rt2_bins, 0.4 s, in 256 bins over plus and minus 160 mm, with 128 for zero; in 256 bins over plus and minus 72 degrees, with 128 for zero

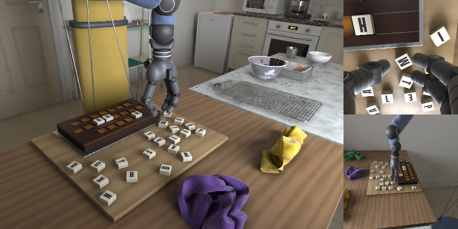R 685 -154 80, 1 0 -100, -4 100 0, 33, tips 0 -28 177, 15 27 178, -15 27 178. Base. Camera 1334 -627 475, -69 56 -46, 61 79 4

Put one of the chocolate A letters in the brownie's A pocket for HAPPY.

0 176 181 112 129 128 112 201 128 128 128 128 128 128 128 128 128 128 128 128
